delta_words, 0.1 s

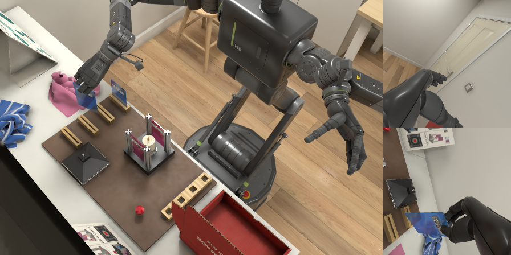R -303 1139 890, -55 83 10, -32 -9 -94, 0, tips 16 41 124, 22 54 125, 5 52 126, -10 40 61, -20 37 58. L 369 831 483, -60 19 -77, -79 -4 61, 96, tips 15 12 123, 21 -106 124, 4 -106 125, -13 -107 122, -28 -104 102. Base. Camera 2205, 5 84 55, 100 -5 0

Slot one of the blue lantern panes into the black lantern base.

R right 23 up 34 near 13 ccw 10 tipright 1t502520491i499491496m500488494r500500499l501500500 L right 0 B500500500
